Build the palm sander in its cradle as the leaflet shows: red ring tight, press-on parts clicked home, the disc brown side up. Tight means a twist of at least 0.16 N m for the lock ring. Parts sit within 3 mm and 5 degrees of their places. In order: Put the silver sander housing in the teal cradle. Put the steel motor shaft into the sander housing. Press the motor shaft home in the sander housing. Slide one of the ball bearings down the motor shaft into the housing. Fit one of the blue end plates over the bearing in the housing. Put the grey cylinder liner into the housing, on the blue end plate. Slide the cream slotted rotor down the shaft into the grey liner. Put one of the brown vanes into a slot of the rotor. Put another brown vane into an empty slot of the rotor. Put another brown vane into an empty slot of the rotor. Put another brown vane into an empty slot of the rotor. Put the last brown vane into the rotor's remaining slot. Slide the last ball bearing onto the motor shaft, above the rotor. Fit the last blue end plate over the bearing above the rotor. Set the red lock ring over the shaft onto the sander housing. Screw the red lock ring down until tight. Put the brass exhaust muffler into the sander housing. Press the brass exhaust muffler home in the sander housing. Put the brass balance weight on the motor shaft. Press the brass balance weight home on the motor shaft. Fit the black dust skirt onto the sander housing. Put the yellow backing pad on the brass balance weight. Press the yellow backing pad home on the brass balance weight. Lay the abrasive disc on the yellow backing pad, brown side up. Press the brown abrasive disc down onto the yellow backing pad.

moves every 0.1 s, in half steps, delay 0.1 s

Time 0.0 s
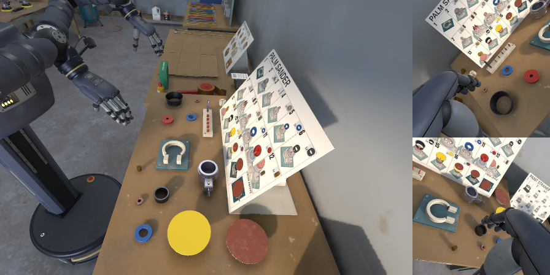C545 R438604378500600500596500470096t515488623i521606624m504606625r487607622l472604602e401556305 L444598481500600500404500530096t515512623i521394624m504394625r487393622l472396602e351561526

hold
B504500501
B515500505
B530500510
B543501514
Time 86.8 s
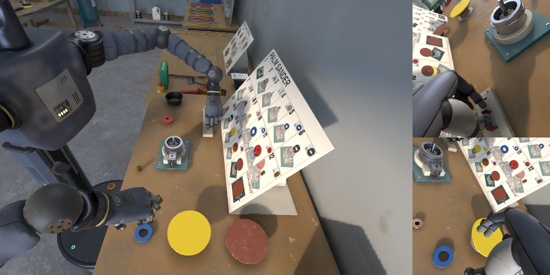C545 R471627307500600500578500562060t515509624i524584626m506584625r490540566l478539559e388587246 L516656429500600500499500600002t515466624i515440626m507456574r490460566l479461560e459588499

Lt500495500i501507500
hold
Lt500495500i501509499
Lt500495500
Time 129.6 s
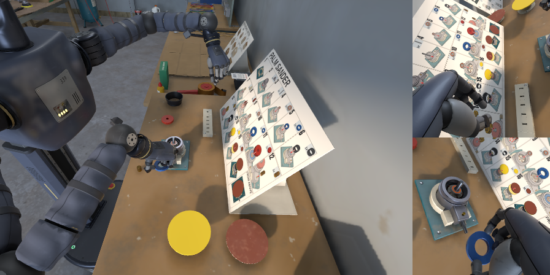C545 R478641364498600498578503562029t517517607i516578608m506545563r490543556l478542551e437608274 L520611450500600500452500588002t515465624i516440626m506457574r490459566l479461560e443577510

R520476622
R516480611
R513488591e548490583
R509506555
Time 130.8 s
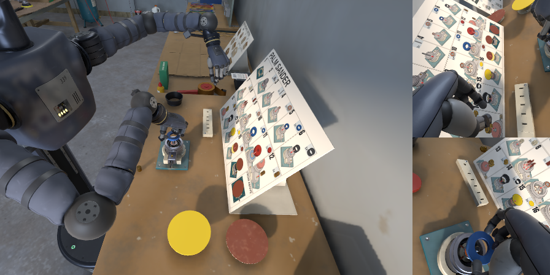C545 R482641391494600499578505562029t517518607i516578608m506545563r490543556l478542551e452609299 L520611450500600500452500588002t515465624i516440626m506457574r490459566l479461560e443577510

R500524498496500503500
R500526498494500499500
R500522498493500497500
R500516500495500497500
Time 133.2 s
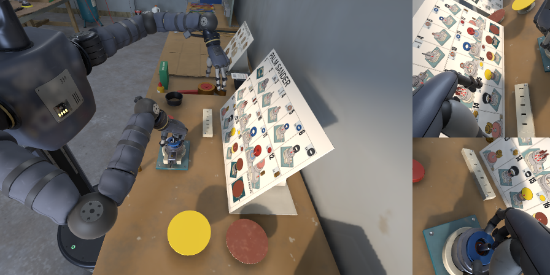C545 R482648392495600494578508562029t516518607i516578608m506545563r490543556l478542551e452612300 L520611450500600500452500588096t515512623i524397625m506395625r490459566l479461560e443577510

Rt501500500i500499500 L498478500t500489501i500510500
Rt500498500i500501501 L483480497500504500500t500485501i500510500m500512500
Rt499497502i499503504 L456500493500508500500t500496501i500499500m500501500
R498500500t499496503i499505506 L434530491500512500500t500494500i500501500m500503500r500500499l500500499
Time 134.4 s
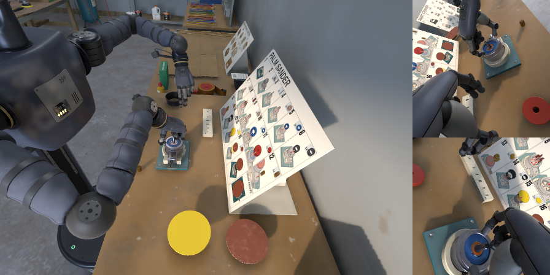C545 R481645392496600495578506562039t515511614i515585619m506543574r490540565l479539559e452611300 L478639443500600501478499598066t515493625i523411625m506412625r490460566l478461559e418582520

R504480499i499505499 L438564490498514500500
R506460485498504500500i500494496 L458552493
R510450460500510500500i500492496 L479540497
R520454428500518498500i500494497 L494526499500502500500
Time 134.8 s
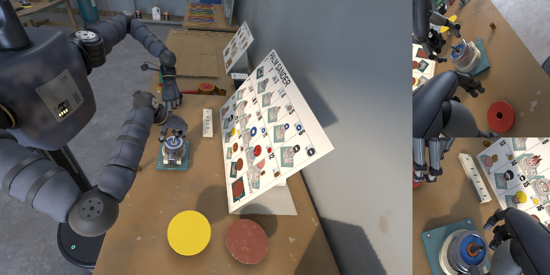C545 R482640390495600494580508560039t515511614i515587617m506543574r490540566l479539559e453607298 L468650442500600500484500599069t515495625i523411626m506411625r490459566l478461559e414581521

R530468400500526498500e472478428
R536478387502530498500e463478421
R535480383502532498500
R535480381499532496500
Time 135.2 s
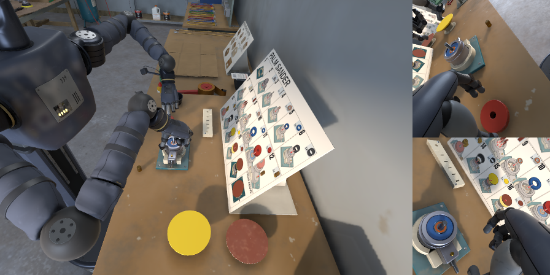C545 R489633368496600496590505543038t515511614i515584615m506543574r490540566l479539559e445603282 L468653442500600500485500599069t515495625i523411626m506411625r490459566l478461559e415581520

R535480383499532496500 L500500500
R535480383500532498500
R535480383502532498500
R535480383502532498500
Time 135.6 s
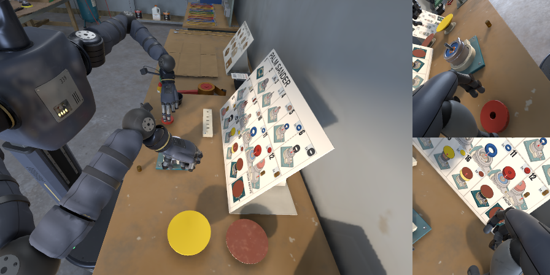C545 R497629342497600498598503520038t515511614i515584615m506543574r490540566l479539559e434600269 L468653442500600500485500599069t515495625i523411626m506411625r490459566l478461559e415581520

R535480383500530498500e457480459
R535480383499530496500e460478464
R535480383501532496500e463482470
R533484391502530498500
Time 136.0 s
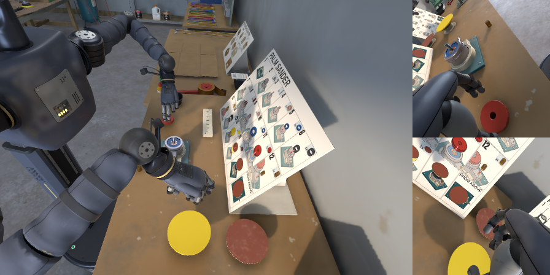C545 R504625317499600499600501497038t515511614i515584615m506543574r490540566l479539559e425597261 L468653442500600500485500599069t515495625i523411626m506411625r490459566l478461559e415581520

R529490406502526498500
R520504436500518498500
R511520468
R503524491
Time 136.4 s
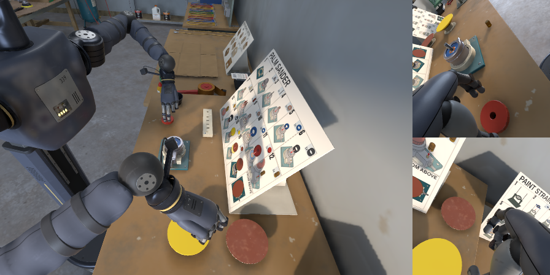C545 R510625299500600500598500481038t515511614i515584615m506543574r490540566l479539559e421596258 L468653442500600500485500599069t515495625i523411626m506411625r490459566l478461559e415581520

R500514500500502500500
hold
R500500500500500500500
hold
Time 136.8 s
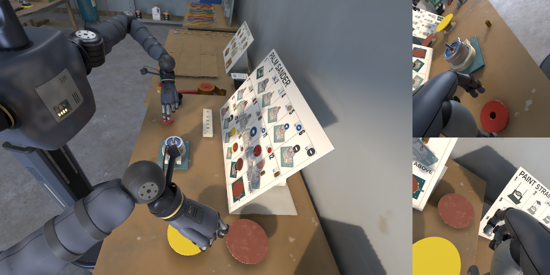C545 R510626299500600500598500480038t515511614i515584615m506543574r490540566l479539559e421597258 L468653442500600500485500599069t515495625i523411626m506411625r490459566l478461559e415581520

hold
L500516500
L498532500
L498536500
L500530500
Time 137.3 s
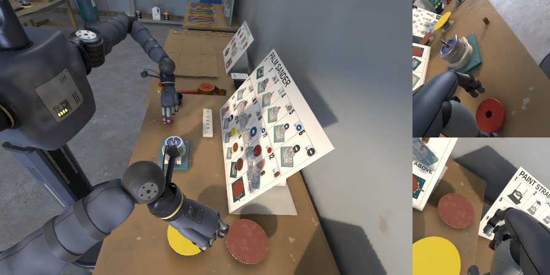C545 R510627299500600500598500480038t515511614i515584615m506543574r490540566l479539559e421597258 L468658442500600500485500599069t515495625i523411626m506411625r490459566l478461559e417582520

L500518500
hold
hold
Lt500497500i500504500m500504500
Lt500496500m500505500
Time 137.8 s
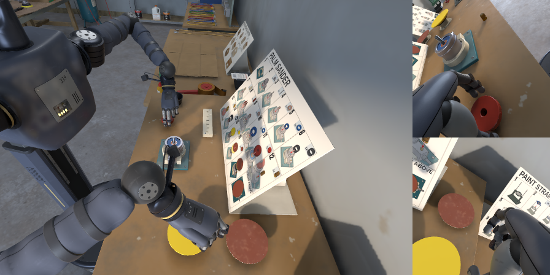C545 R510626299500600500598500480038t515511614i515584615m506543574r490540566l479539559e421597258 L468660442500600500485500599068t515495625i523412626m506412625r490459566l478461559e418582520

Li500504500m500505500
Lt500496500i500504500m500505500
Lt500497500i500505500m500505500
Lt500497500m500505500
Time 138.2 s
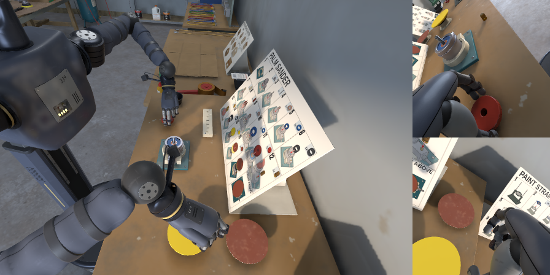C545 R510626299500600500598500480038t515511614i515584615m506543574r490540566l479539559e421597258 L468660442500600500485500599057t515491625i523418626m506418625r490459566l478461559e418582520

Lt500501500i500505500m500505500
Li500505500m500505500
Li500505500m500499500
Li500505500m500498500
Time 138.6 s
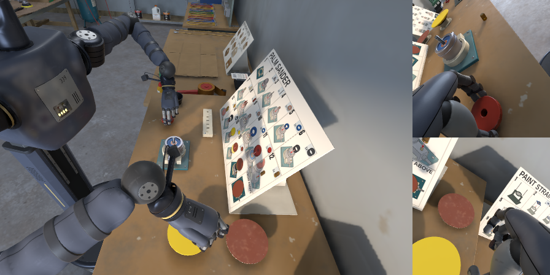C545 R510627299500600500598500480038t515511614i515584615m506543574r490540566l479539559e421597258 L468660442500600500485500599054t515492625i523423626m506422625r490459566l478461559e418582520

Lt500499500i500501500m500501500
Lt501491499i500504499m500506499r500500499l501500499
Lt501482498i499507498m500510498r500500497l501500497
Lt501478497i499510498m500510497
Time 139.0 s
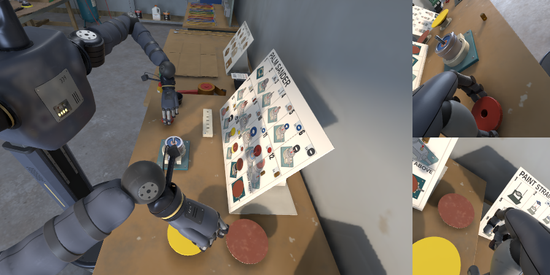C545 R510626299500600500598500480038t515511614i515584615m506543574r490540566l479539559e421597258 L468660442500600500485500599051t515490624i524424625m506423625r490459564l479461558e418582520

L500498500t501480498r500500497
L500482500t501479497i499512498m500512497r500500497l500500498
L504464497500498500500l501500498
L520450487500488500500m500511498r500500497l501499498
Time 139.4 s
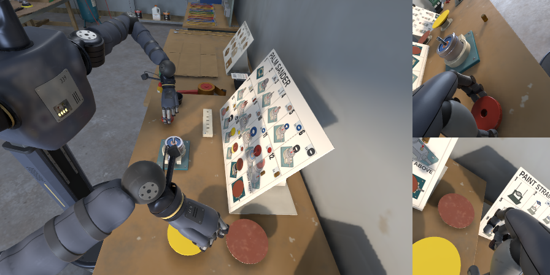C545 R510627299500600500598500480038t515511614i515584615m506543574r490540566l479539559e421597258 L468657442500600500485500599050t515490624i524425625m506424625r490460561l479460555e417582520

L544446470500478500500r500500497l500499498
R500500500 L573454453502466502500
L595464438502454502500t501478497r500499497l500500498
Re500502500 L604468430500448500500e604502464
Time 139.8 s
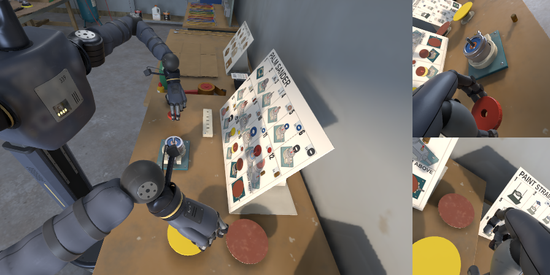C545 R510626299500600500598500480038t515511614i515584615m506543574r490540566l479539559e421597258 L483647432499600501461499592050t515490624i524425625m506424625r490460558l479460553e429583517

L599466427500444498500l500499498e606492454
L578462422500440498500
L551462416500436498500r499499499
L517460418502434498500
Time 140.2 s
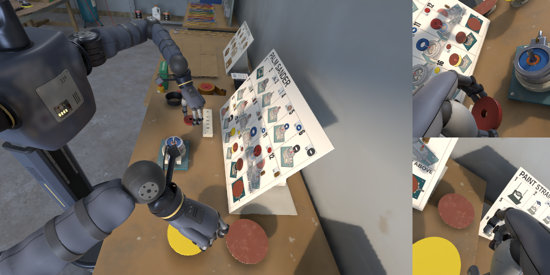C545 R510626299500600500598500480038t515511614i515584615m506543574r490540566l479539559e421597258 L500639416499600500426499567050t515490624i524425625m506424625r490459557l478459551e451582506

L482460418502434498500
L448460419500434498500
L427464425500436498500e591480390
L426482435502444498500
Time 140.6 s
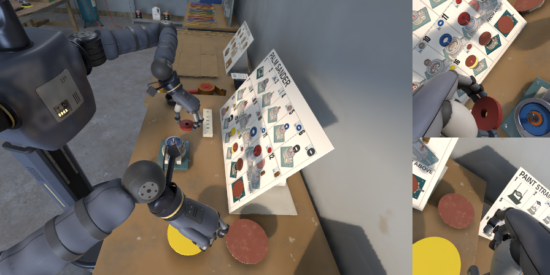C545 R510626299500600500598500480038t515511614i515584615m506543574r490540566l479539559e421597258 L491631399500600499403500524050t515490624i524425625m506424625r490458556l478459551e470579486

L440504447502456500500
L464524469502474502500
L484532490500488502500
L494522501
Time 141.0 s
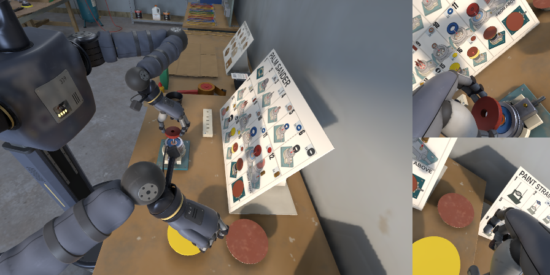C545 R510627299500600500598500480038t515511614i515584615m506543574r490540566l479539559e421597258 L483634391500600500400500502050t515490624i524425625m506424625r490458556l478459551e479581470

hold
L500500500502502500500
hold
L500498500500500500500
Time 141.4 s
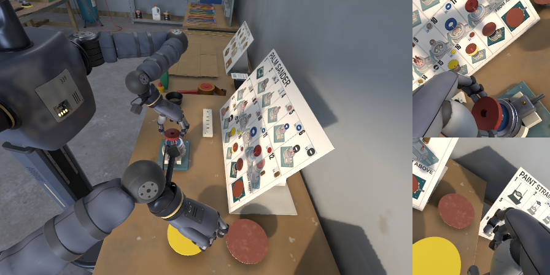C545 R510626299500600500598500480038t515511614i515584615m506543574r490540566l479539559e421597258 L482635391500600501400500502050t515490624i524425625m506424625r490458556l478459551e479582470

hold
L502502502504500499500
L504504499508500499500
L504506497
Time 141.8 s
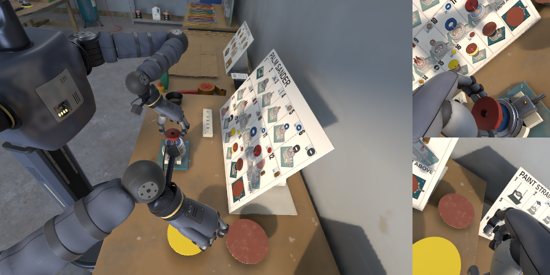C545 R510626299500600500598500480038t515511614i515584615m506543574r490540566l479539559e421598258 L483636392500600503400500502050t515490624i524425625m506424625r490458556l478459551e480582468

L502510498
L500516502
L498518502
L500522502
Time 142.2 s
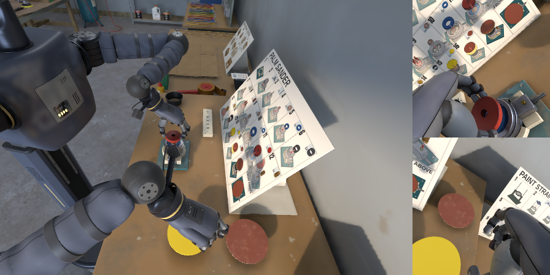C545 R510626299500600500598500480038t515511614i515584615m506543574r490540566l479539559e421598258 L483640391501600504400500502050t515490624i524425625m506424625r490458556l478459551e480584468

L500524500e499510496
L500520500498500500500e499506504
L500510500496500501500e497504507
L498506502494500501500
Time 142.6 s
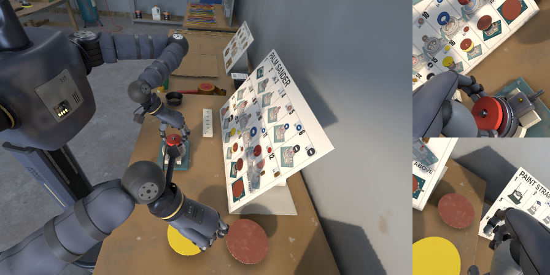C545 R510626299500600500598500480038t515511614i515584615m506543574r490540566l479539559e421597258 L483643391500600502400500502050t515490624i524425625m506424625r490458556l478459551e480585468

L500504502
L500504502498500500500
hold
hold
L500504502500502502500
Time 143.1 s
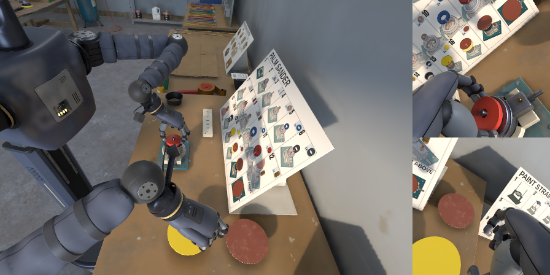C545 R510626299500600500598500480038t515511614i515584615m506543574r490540566l479539559e421597258 L483643391500600500400500502050t515490624i524425625m506424625r490458556l478459551e479586470

L500504500500504502500
L500504500500506500500
L500504500500508500500
L500504500500510500500
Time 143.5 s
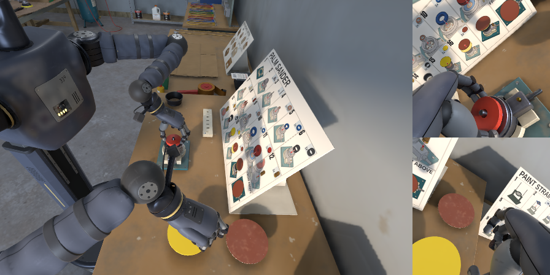C545 R510626299500600500598500480038t515511614i515584615m506543574r490540566l479539559e421597258 L483643391500600500400500506050t516490624i524425625m506424625r490458556l478459551e478586471

L500504500500514500500
L500504500500530502500
L500504500500548502500
L498504498500570500500e466484562
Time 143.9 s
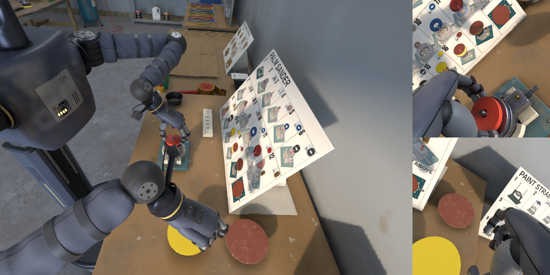C545 R510626299500600500598500480038t515511614i515584615m506543574r490540566l479539559e421597258 L483643391500600500403500523050t516490624i524425625m506424625r490458556l478459551e476585477

L498504498500590500500
L498504498500594502500
Re500502500 L496504499498592502500e469466544
L496504499498584502500
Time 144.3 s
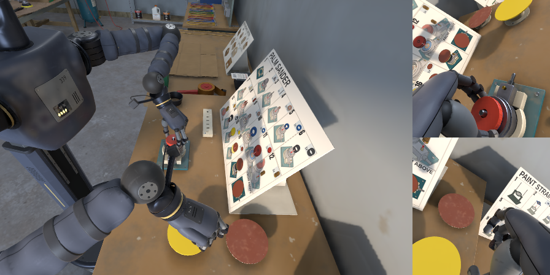C545 R510626299500600500598500480038t515511614i515584615m506543574r490540566l479539559e421597258 L483643391500600501441499581050t515490624i524425625m506424625r490458556l478459551e468579489

L496504499498574500500
L496504501498568500500
L498504500500566500500
L498504498500568502500
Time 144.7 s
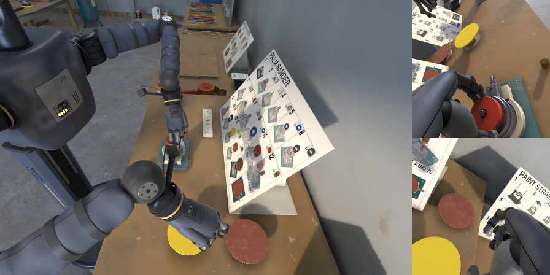C545 R510626299500600500598500480038t515511614i515584615m506543574r490540566l479539559e421598259 L482643390501600500489500599050t515490624i524425625m506424625r490458556l478459551e467575490

L496502499500568502500e514540486
Re500494498 L496504501500578502500
L496504501500592502500t499477498i499509499m500510497r500499499
L494504501500600500500
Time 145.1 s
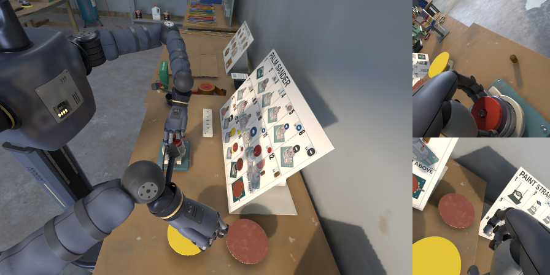C545 R510626299500600500598500480038t515511614i515584615m506543574r490540566l479539559e421597258 L481644391500600501546499589050t516490624i524425625m506425625r490458556l478459551e472582484

L494502503500602500500
L496502503500602502500
L496504503500602502500e537506417
L496504503500602502500
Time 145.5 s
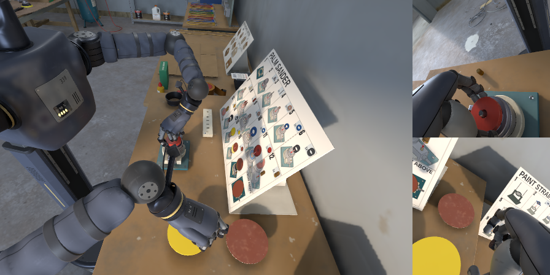C545 R510626299500600500598500480038t515511614i515584615m506543574r490540566l479539559e421597258 L481644391501600499594500534050t514491625i524426625m506425625r490457556l478459551e479585469

L498502502502602500500e528486414
L498502500502574502500
L498502500502532502500t502477497
hold
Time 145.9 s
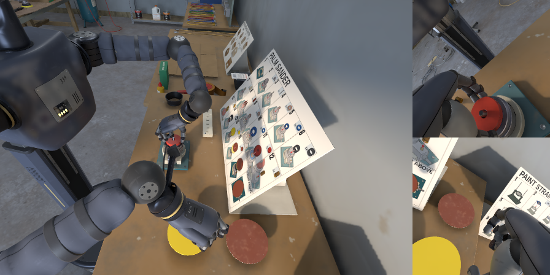C545 R510627299500600500598500480038t515511614i515584615m506543574r490540566l479539559e421597258 L481643392500600500599500485051t515491625i524426625m506425625r490457556l478459551e483584457

L498502500500502500500
Lt500479498m500509498
L500504498500500500500t500491499i500504499m500504499
L502504500500496500500t500501500i500499500m500499500
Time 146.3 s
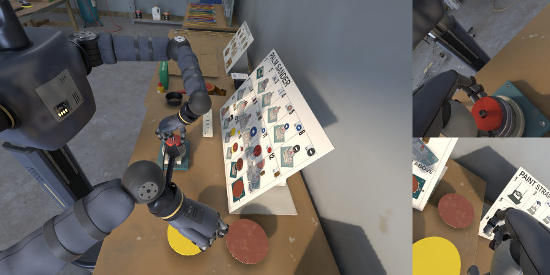C545 R510626299500600500598500480038t515511614i515584615m506543574r490540566l479539559e421597258 L481644392500600500599500484051t515491625i524425625m506424625r490457556l478459551e483584457

L506502499500492502500t500502500i500498500m500498500
L508502499500488502500t500503500i500497500m500498500
L506502499500478500500t500504500i500497500m500497500e496496515
L504502499500464500500t500506500i499490500m500491500r500502502l500501502
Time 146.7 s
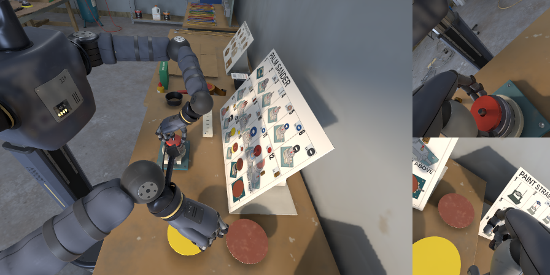C545 R510626299500600500598500480038t515511614i515584615m506543574r490540566l479539559e421597258 L482644392500600501600500498060t515495624i524420625m507419625r490457556l478459551e483584459

L502500500500440498500t500501500i499489500m500491500r500502506l501502505
L500500500500414498500t500499500r500502505l500501504e476500573
L498500502498400500500t500497500i500498500m500498500r500499505
L498498502498394500500i500502500m500501500r500500504l500500502e460490588
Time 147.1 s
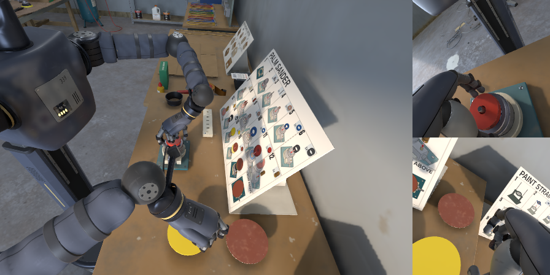C545 R510627299500600500598500480038t515511614i515584615m506543574r490540566l479539559e421597258 L482644392500600501581499558069t515495624i523411625m507411625r490459562l478460555e478584472

L498498502498394500500r500500505
L498498500498394500500r500501503
L496500501498404500500l500500502e459468560
L498498500500418498500
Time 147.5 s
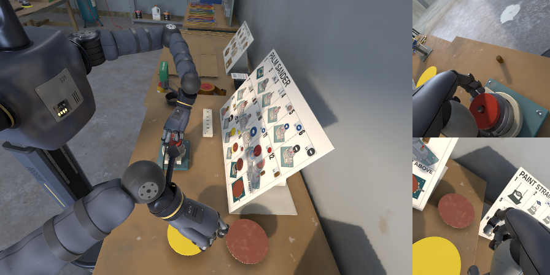C545 R510626299500600500598500480038t515511614i515584615m506543574r490540566l479539559e421597258 L482644392500600501521499598066t515494624i523413625m507412625r490460566l478460558e469579488

L498498500500428500500
L498500498498432500500l501500501e486468512
L498500498498436500500
L496498499500438500500
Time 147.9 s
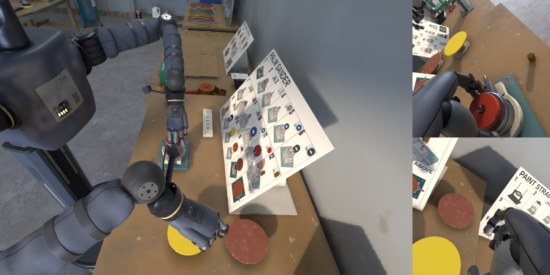C545 R510626299500600500598500480038t515511614i515584615m506543574r490540566l479539559e421597258 L482644392500600500472500596066t515494624i523413625m507412625r490460566l479460559e466573491

L498500500502434500500l500501501
L500500500500428500500
L502498498500420498500
L502498498500410498500e538520451
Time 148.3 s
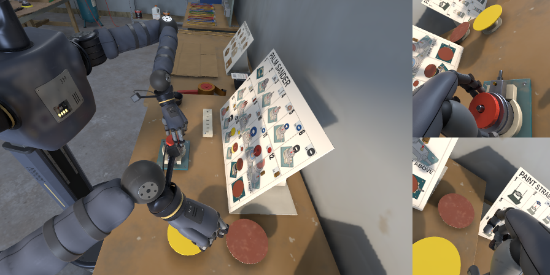C545 R510626299500600500598500480038t515511614i515584615m506543574r490540566l479539559e421597258 L481644392500600501431499572066t515494624i523413625m507412625r490460566l478461560e468577489

L500500498500402500500
L500500498500396500500e556518399
L499500496502394500500
L499500496502394500500e549506380
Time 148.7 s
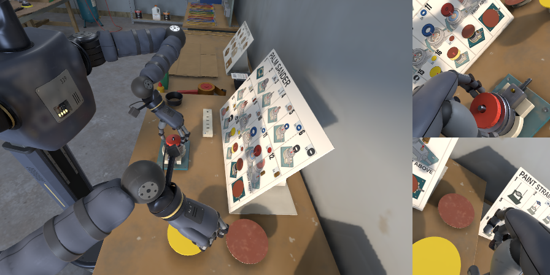C545 R510626299500600500598500480038t515511614i515584615m506543574r490540566l479539559e421597258 L482644392500600499400500505066t515494624i523413625m507412625r490460566l478461560e479581470

Re498496498 L500502498502394502500e537466378
L500502500504394501500e523432383
L500500500504394501500e508420391
L500498500502424500500e501444431
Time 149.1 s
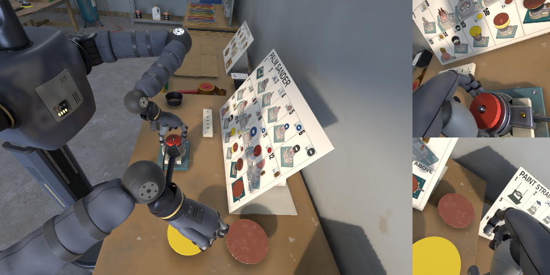C545 R510627299500600500598500480038t515511614i515584615m506543574r490540566l479539559e421597258 L482644391501600499431500428066t515494624i523413625m507412625r490460566l478461560e484571446

L500496500502466500500
hold
hold
L500500500500502502500t500499500i500501500m500502500e497488496
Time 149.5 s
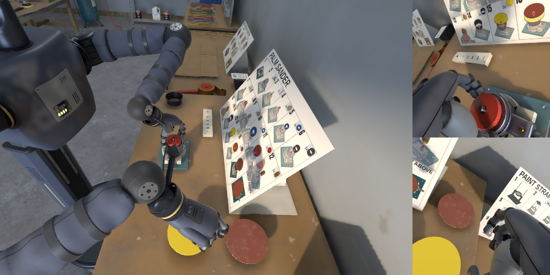C545 R510626299500600500598500480038t515511614i515584615m506543574r490540566l479539559e421596258 L482644391500600500436500423066t515494624i523413625m507412625r490460566l478461560e484568443

L500500498500504502500t500495500i500505500m500505500e497482496
L498500500500506500500e495476493
L498500500500508500500t500495500i500505500m500505500e495476493
L500500502500510500500t500496500i500505500m500505500
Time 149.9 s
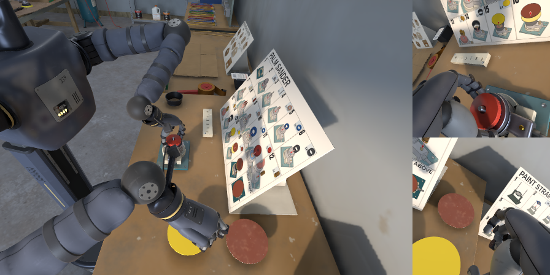C545 R510627299500600500598500480038t515511614i515584615m506543574r490540566l479539559e421597258 L481644391500600500433500426057t515489624i524417625m507417625r490460566l478461560e483563442

L500500500500514500500t500496500i501500500m500505500
L500500500500528500500t500496500i500499500m500499500
L500500498500548500500t499500500i500501500m500501500
L498500500500572500500t500493499i499505499m500505499r500500499l501500499
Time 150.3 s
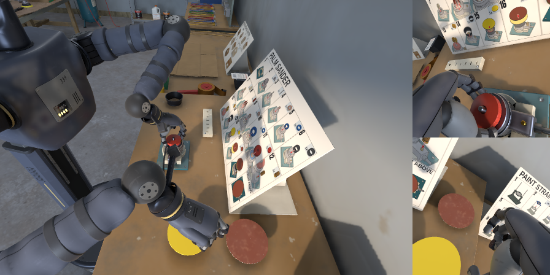C545 R510626299500600500598500480038t515511614i515584615m506543574r490540566l479539559e421597258 L482644391500600500419500442054t515487625i524417626m506418625r490460566l478461560e482562445

L498500502500592500500t500486498i499509499m500510498r500500497l501500497
L498500502498602500500t501480497i499511499m500512498
L498498502498604500500r500500497
L498498502500604500500t501480497i500511499m500512498r500500497l501499497e461488606
